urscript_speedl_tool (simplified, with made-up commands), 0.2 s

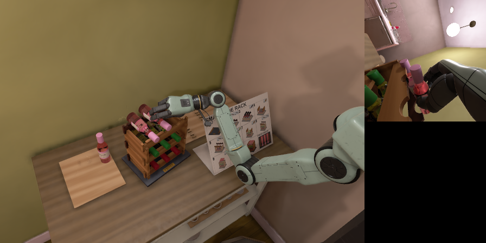R -65 718 763, -77 61 18, -59 -59 -55, 37, tips 21 28 148, 30 86 150, 8 82 149, -13 51 67. Base. Camera 1012, 4 70 72, 100 -6 0

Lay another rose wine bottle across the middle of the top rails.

speedl(in_tool([0.013, -0.020, 0.016, -0.10, -0.11, -0.09]), a=5)
rq_move(205)
set_thumb([0.000, 0.000, 0.000])
set_index([0.000, 0.000, 0.000])
set_middle([0.000, 0.000, 0.000])
set_ring([0.000, 0.000, 0.000])
set_base([0.000, 0.000, 0.00])
